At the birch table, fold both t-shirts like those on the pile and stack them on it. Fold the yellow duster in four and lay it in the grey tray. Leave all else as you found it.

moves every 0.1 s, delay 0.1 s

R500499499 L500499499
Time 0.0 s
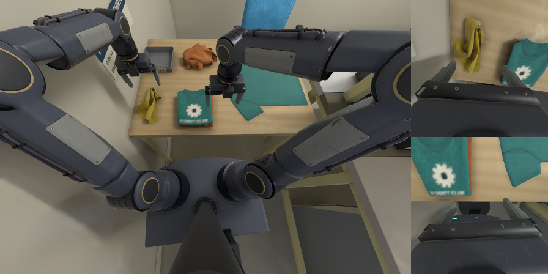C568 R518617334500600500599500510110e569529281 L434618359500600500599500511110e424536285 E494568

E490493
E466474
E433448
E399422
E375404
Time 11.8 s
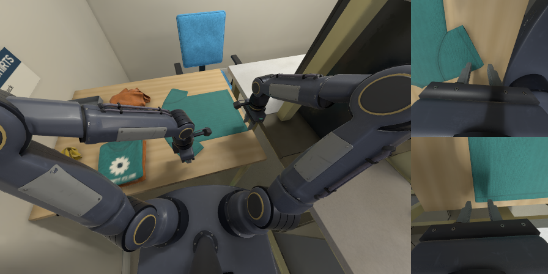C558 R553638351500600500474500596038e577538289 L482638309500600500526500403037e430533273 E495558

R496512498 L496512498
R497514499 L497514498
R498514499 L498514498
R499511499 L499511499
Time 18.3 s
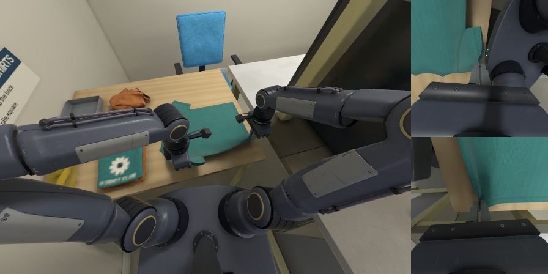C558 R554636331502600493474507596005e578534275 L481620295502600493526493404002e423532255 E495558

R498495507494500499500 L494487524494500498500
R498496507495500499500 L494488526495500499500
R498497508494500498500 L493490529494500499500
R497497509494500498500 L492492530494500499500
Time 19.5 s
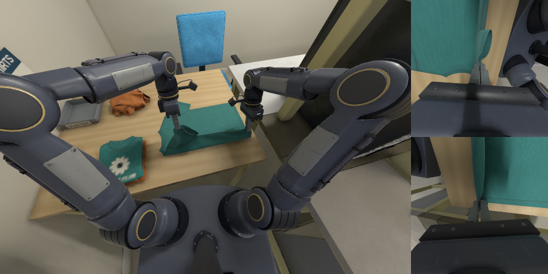C558 R551634343509594466476535591005e573543300 L472615333509594466524465409002e428540289 E495558

R499504507495500499500 L494514523495500499500
R499504506495500499500 L494515521495500498500
R498505505494500498500 L495517520495500498500
R498505505495500498500 L495518517495500499500
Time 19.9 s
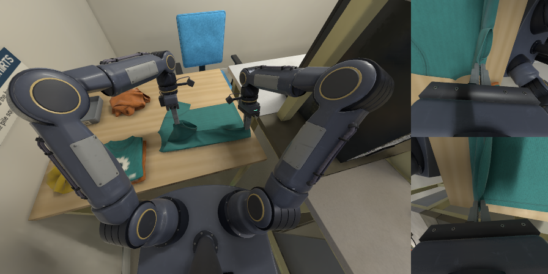C558 R550636346510591459476542588005e571547307 L469621343511591459523458412002e430548300 E495558

R499505504495500499500 L496519515495500499500
R499505503495500499500 L497518512495500499500
R499505502495500499500 L497518510495500499500
R499505502496500499500 L497518508496500499500
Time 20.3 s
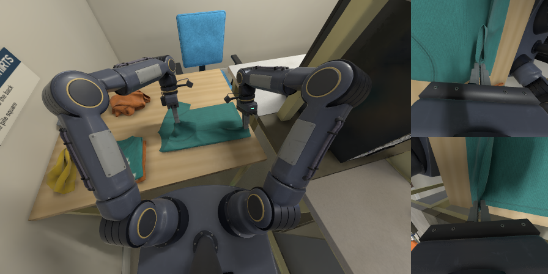C558 R550638347512588453477548585005e570550311 L468628348512588453523452415002e431553307 E495558

R499504501496500499500 L498517505497500499500
R499504501496500499500 L499516504497500499500
R499504500497500499500 L499515503497500499500
R500504500497500499500 L499514502496500499500
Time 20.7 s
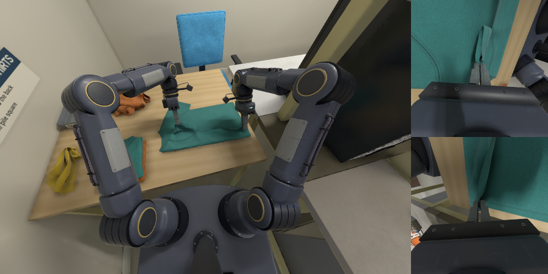C558 R550640349513584448478554581005e568553315 L467635351513585449522447418002e432560312 E495558

R500503499497500499500 L500513500497499499500
R500503500498500499500 L500511500498499499500
hold
R500500499
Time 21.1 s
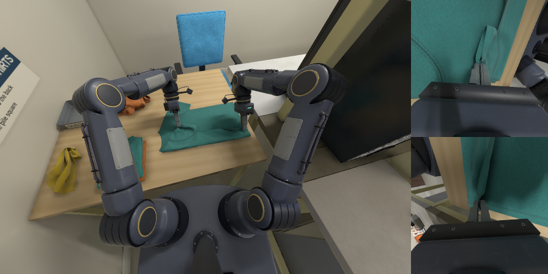C558 R550642349515582445479557579005e567555318 L467641352515582445522443421002e432564316 E495558

hold
hold
L500500496
R500500499 L501500494
